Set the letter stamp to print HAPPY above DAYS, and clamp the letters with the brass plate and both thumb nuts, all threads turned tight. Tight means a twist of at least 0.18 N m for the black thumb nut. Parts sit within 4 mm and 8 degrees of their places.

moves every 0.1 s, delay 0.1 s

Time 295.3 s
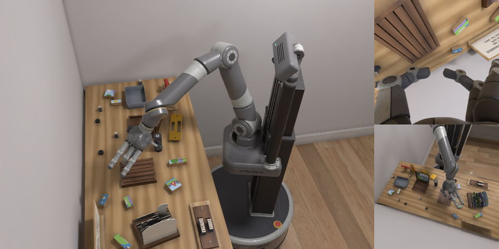C545 R440827522452585478469460414028t500474658i530625657m500525660r470624657e546744600

R475500547493527492500
R477500546493527491500
R478501546494527490500
R480501547495527489500
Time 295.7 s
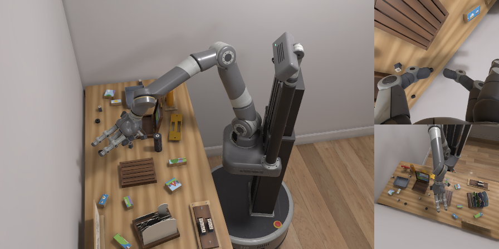C545 R429827543456589487433457440028t500474658i530625657m500525660r470625657e544746601

R482502546496526488500e478512508
R484503545496526487500
R485505544497526485500
R488506542498525484500
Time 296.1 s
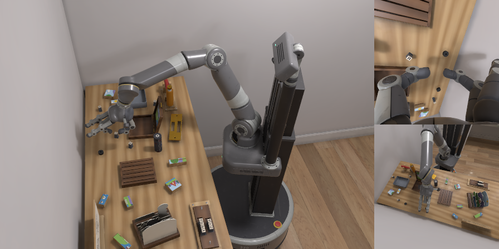C545 R422828564471595495407470476028t500474658i530625657m500525660r470625657e534751605

R489510539499522484500
R491514535500518484500
R493519527501513486500
R496524518501507491500
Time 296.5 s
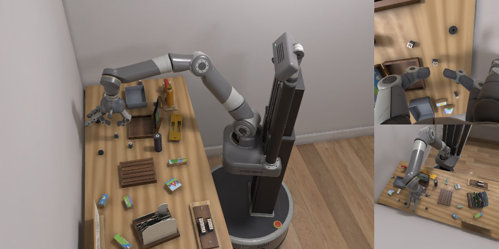C545 R418833581494600499400494508028t500474658i530625657m500525660r470625657e519761605

R498523509501503496500
R500516504
R500509500
R500505500
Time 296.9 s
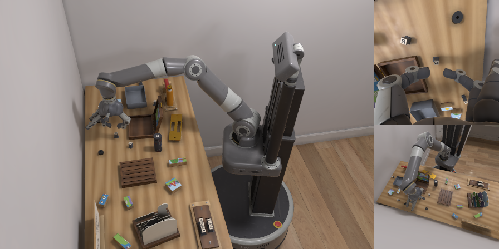C545 R417842584500600500401500512028t500474658i530625657m500525660r470625657e513766606

R500503500
R500503500
hold
hold
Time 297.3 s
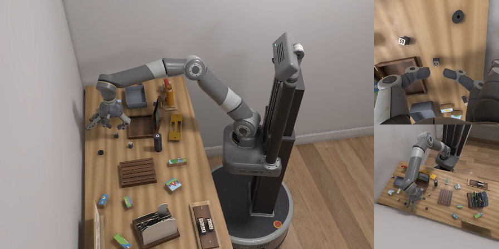C545 R417843584500600500401500512028t500474658i530625657m500525660r470625657e513767606

hold
R501507501500499500500t500502500m500497500e499503506
R501515501500498500500t500503499i500498501m500495498r500498502
R500518501t500502500i500500499m500498500r500501500
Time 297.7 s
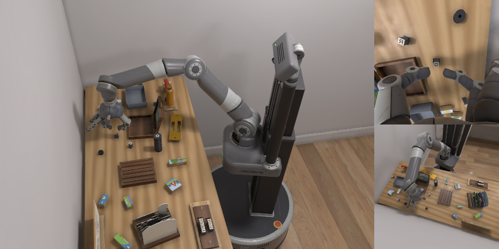C545 R417845585500600500401500511026t500474658i530624657m500523660r470625657e513767607

R500516499499499500500t500504499i500498501m500494498r500498502
R500513500t500500501i500502499m500501501r500500499
R500508501t500502499i500500501m500495499r500498501
R500504500t500499500i500501499m500502501r500503497
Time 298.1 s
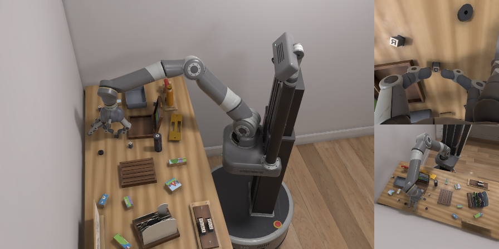C545 R417852585500600499400500510020t500477658i530625657m500520659r470622660e512769609

Rt500499500m500502501
Rr500505496
Ri500505496r500505496
Rt500504500i500505496m500496500r500503497
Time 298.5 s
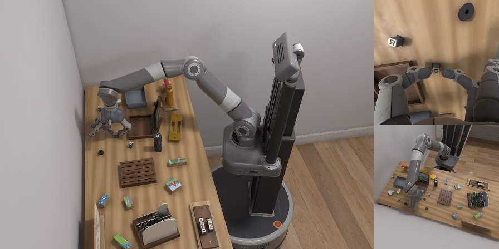C545 R417853585500600500400500510022t500476658i530620661m500521660r470622659e512769609

Rt500506500m500495500
hold
Rt500504500m500495500
Rt500503500m500495500
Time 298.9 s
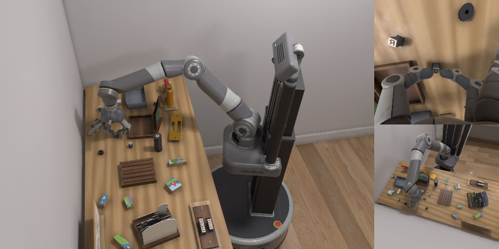C545 R417853585500600500400500510013t500481658i530625657m500517660r470621660e512769609

Rt500503500m500495500
Rt500503500m500495500
Rt500500499i500499500m500498499r500503497
R501500500t500501498i500496503m500497497r500500499
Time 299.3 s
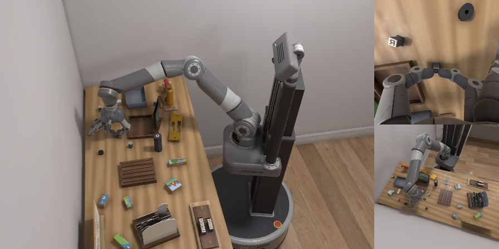C545 R417852585500600500400500510008t500483658i530625657m500513661r470621660e512769609

R501498500i500493506r500497502
R500496500t500503499i500492506m500495498r500496503
R499493500i500492506m500496499r500498501
R500490499i500492506r500501499
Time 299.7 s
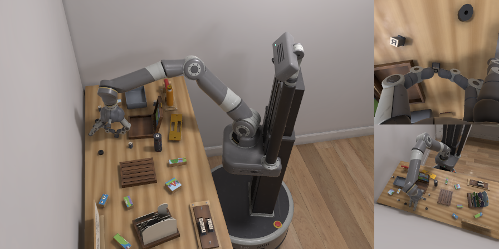C545 R417851585500600499400500510008t500482658i530617663m500513660r470613667e512768609

R501481496501499502500i500493505r500502498
R502473492501497505500i500493505
R506472481501492512500i500494504r500504497
R509477471501487519500
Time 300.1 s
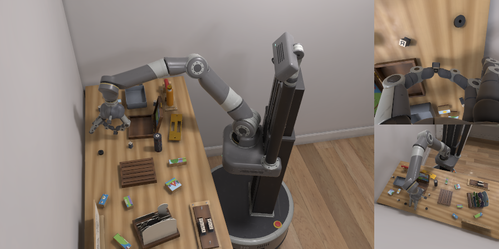C545 R418842582494600500400494506008t500482658i530609669m500513660r470609670e515765607

R512482464501482521500
R513488461502479521500e544472498
R514492459502478521500
R516492457503477520500
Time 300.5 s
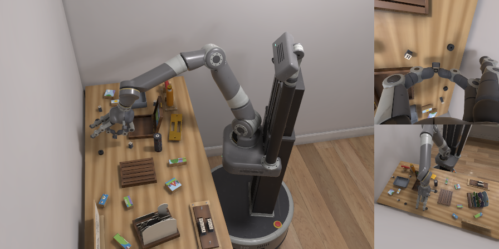C545 R422835566463593497409464478008t500482658i530606671m500513660r470610669e534751606

R518493456504475518500
R520495455505475517500
R522495455506475516500
R525495452507474515500
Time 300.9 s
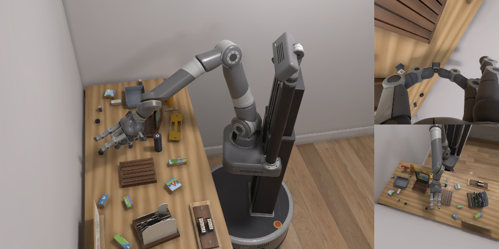C545 R430832546442580486437445445008t500482658i530606671m500513660r470610669e550743600

R526496452508474513500e521494489
R529496453509474511500e516496493
R531496453511474510500e513497496
R533495453512474509500
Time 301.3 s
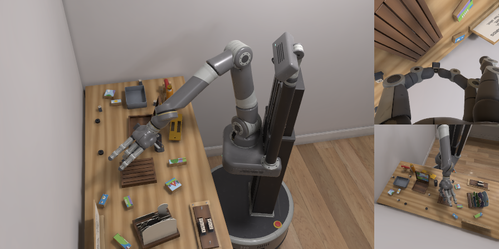C545 R442830524436572472476446419008t500482658i530606671m500513660r470610669e560740594

R535496454512474508500
R537495457512474508500
R539495459512474508500
R540495461511474509500
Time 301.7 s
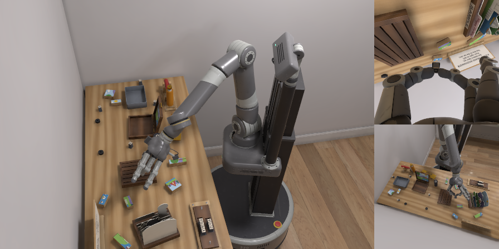C545 R458828504440570460517463409008t500482658i530606671m500513660r470610669e563739594

R542496463511474509500
R544496465512474509500
R544496467512474509500
R543496470513474508500
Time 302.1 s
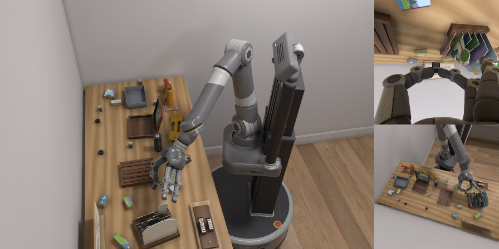C545 R477827487448570451557485419008t500482658i530606671m500513660r470610669e561740598

R543496472515474506500
R543497474516475504500
R542498478518476503500
R539498480518477503500e488501481
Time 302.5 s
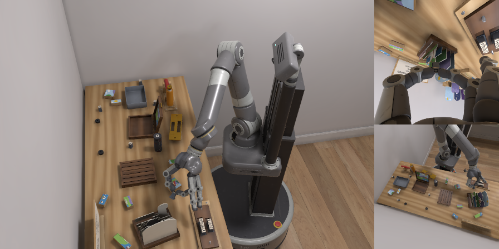C545 R497825475461578451584508446008t500482658i530606671m500513660r470610669e553742600

R534499484517480501500e497498476
R528500488515484500500
R524501490514486500500
R521501491513487500500
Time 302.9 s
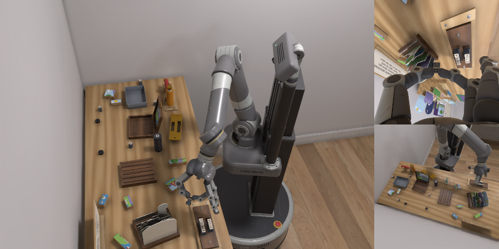C545 R511825469472588462595520476008t500482658i530606671m500513660r470610669e550742591

R520502492513488499500
R518502493513489499500e480509477
R518504493514489499500e472513475
R518507493515489499500e472516470
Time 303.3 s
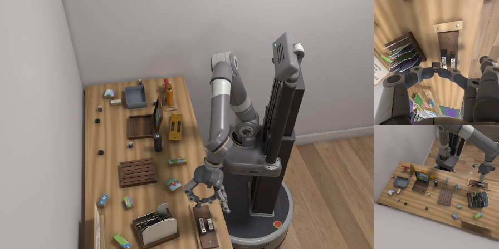C545 R520826465479595476598522499008t500482658i530606671m500513660r470610669e545744581

R520509493515489499500e475517466
R518515494513492499500e486513468
R513522496510496499500e494509473
R508521498505498500500
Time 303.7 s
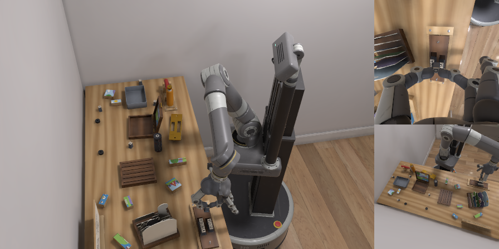C545 R528832463483598494597518517008t500482658i530606671m500513660r470610669e535751567

R503515499
R501509501500500500500
R501505500
R500503500
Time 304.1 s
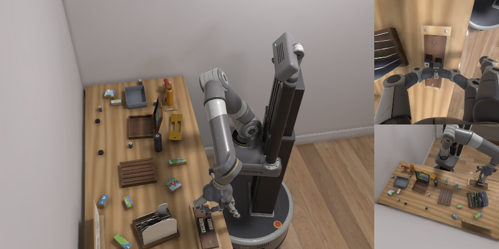C545 R530838463483598497597518519008t500482658i530606671m500513660r470610669e533753562

R500503500
hold
hold
hold
R500501499502501500500
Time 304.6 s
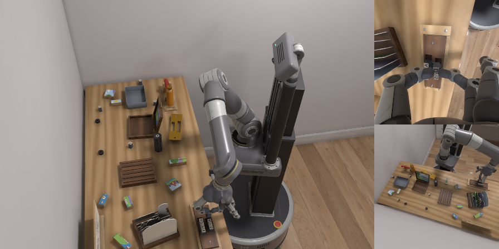C545 R530839463483598497597518519008t500482658i530606671m500513660r470610669e533753562

R500504498503501501500
R500508499
R500510501501500500500
R500511501
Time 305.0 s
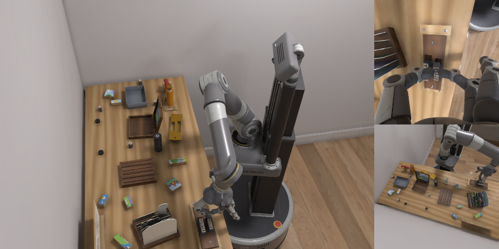C545 R530841462482598500597518518008t500482658i530606671m500513660r470610669e533754559

R500511500
R500508500
R500506500
R501504500
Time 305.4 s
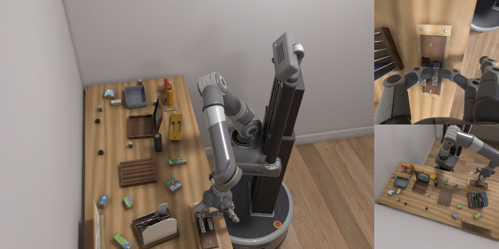C545 R529846462482598500597518518008t500482658i530606671m500513660r470610669e531755558

R501503501
R501502501
R501501500
R501501500
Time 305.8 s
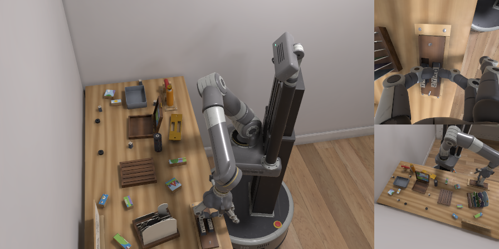C545 R530847462482598500597518518008t500482658i530606671m500513660r470610669e531756558

hold
R500501500500500498500
R499501500500500496500
R497501500501500493500
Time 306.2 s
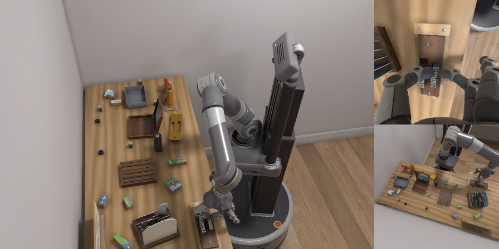C545 R530848462483599500597517518007t500482658i530606671m500513660r470610669e530756558

R497501500502500492500
R497501499501500495500
hold
hold
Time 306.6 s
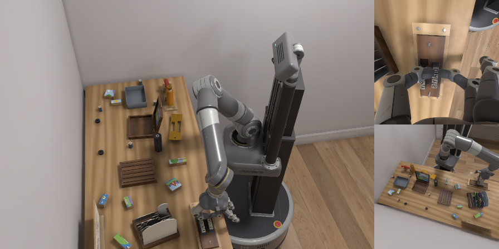C545 R529848462492600502598507519007t500482658i530606671m500513660r470610669e526759557

Rm500497499r500503498
Rt500501500m500499500r500501499
Rt500499500m500501500r500501500
Rt500497500m500502500
